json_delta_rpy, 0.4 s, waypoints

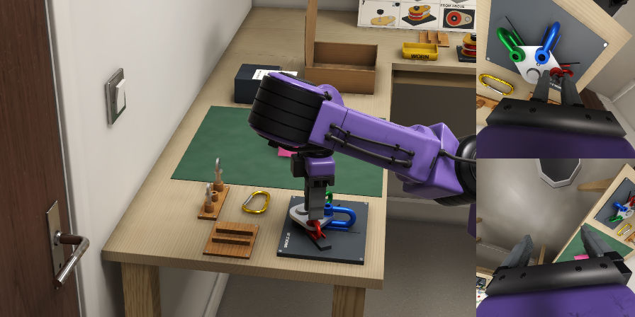R 345 -99 352, 0 0 -100, 0 100 0, 94. L 402 286 70, 0 0 -100, -94 34 1, 26. Camera -700 1032 839, 79 -42 -45, -47 -88 0

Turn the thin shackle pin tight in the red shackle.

{"right": {"position": {"x": 0.1, "y": -0.1, "z": -0.2}}, "left": {"position": {"x": -0.1, "y": 0.0, "z": 0.6}, "rotation": {"roll": 0.0, "pitch": -0.1, "yaw": 24.3}, "grip": 0.00}}
